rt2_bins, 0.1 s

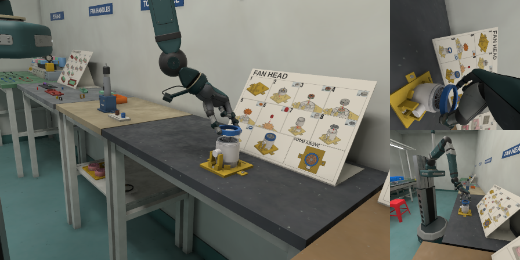R 630 -97 119, 30 -51 -80, 86 50 0, 44, tips 15 6 124, 15 86 125, 6 45 63. Base. Camera 321 -860 343, 26 93 -27, 97 -26 4

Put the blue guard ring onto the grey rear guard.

0 128 129 125 128 128 128 179 128 128 128 128 128 128 128 128 128 128 128 128
